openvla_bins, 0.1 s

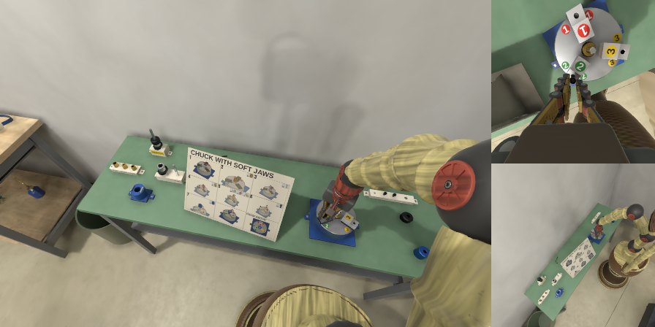R 301 192 828, 0 59 81, 81 48 -35, 11. Base. Camera 922, 0 -59 -81

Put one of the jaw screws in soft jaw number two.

129 129 129 128 128 128 0 128 128 128
